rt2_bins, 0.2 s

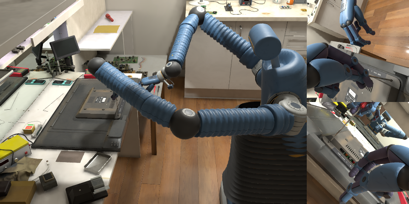R 766 -13 87, 34 4 -94, 93 13 34, 35, tips 15 17 144, 24 66 142, 7 66 142, -8 32 70. L 897 119 173, 17 -10 -98, 50 87 0, 0, tips 16 -50 142, 24 -36 140, 6 -46 142, -9 -36 58. Camera 532 1428 952, 10 -85 -52, -99 -11 -3

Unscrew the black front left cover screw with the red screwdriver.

0 128 128 128 128 128 128 179 128 128 128 128 128 128 128 128 128 128 128 128 128 128 128 128 128 128 255 128 128 128 128 128 128 128 128 128 128 128 128
